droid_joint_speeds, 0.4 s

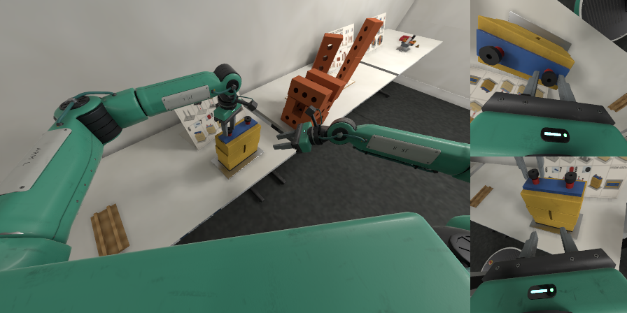R joints 61 77 -78 124 -83 29 -27, 519 -236 228, 41 70 -59, 87 -50 1, 47. L joints 85 10 -86 83 -96 92 -59, 602 -48 238, 0 1 -100, -75 66 0, 39. Torso joints 639. Base. Camera 129 -12 691, 59 -8 -80, -13 -99 0

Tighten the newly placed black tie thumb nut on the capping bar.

[0.00, 0.00, 0.00, 0.00, 0.00, 0.00, 0.00, 0.57, -0.04, 0.00, 0.06, 0.01, -0.05, 0.04, 2.08, 0.65, 0.000, 0.000, 0.000, 0.000]
